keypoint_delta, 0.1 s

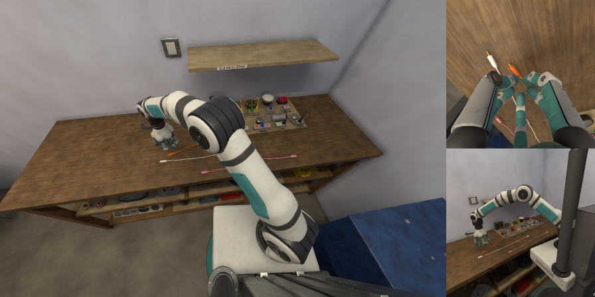R -288 642 482, 2 100 1, 91 -3 41, 24, tips 0 -20 146, 19 -6 147, 11 16 147, -11 16 146, -19 -6 146. Base. Camera 723, 0 81 58, 100 0 0

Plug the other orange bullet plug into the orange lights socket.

R500508500497500498505500502t500500500i500500500m500500500r500500500l500500500 B500500500
